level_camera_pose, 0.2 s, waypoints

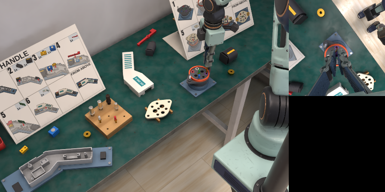R 209 978 1002, 0 100 0, 25 0 -97, 6. Base. Camera 1116, -3 76 65, 100 4 0
R552745501500600500525500403006 B500500500

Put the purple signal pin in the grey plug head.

R552745501500600500525500403000
